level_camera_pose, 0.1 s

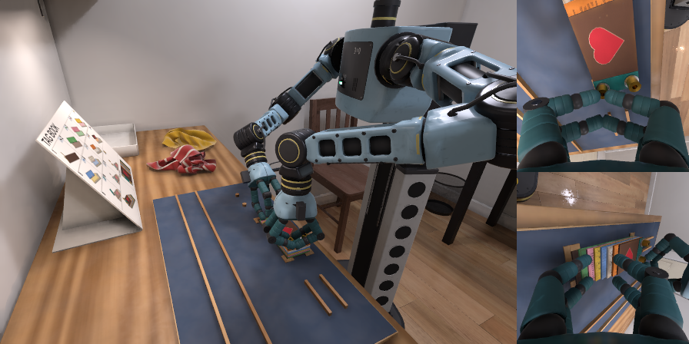R 43 396 588, 29 72 -63, 30 -70 -65, 28, tips 18 -22 131, 19 22 131, -19 22 131, -19 -23 131. L 82 393 451, 1 99 -11, 99 0 14, 4, tips 19 9 108, 19 -10 108, -19 -6 107, -19 5 107. Base. Camera 440, 1 43 90, 100 -2 0
R511599397529572437530430435028t500500500i500500500m500500500r500500500 L521598363501599489599500514004t500500500i500500500m500500500r500500500 B500500500

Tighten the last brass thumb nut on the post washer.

R511600397529571436530430435031t500497501r500497500 L520599362499599489600500494000t500494496i500510494m500506496r500494496
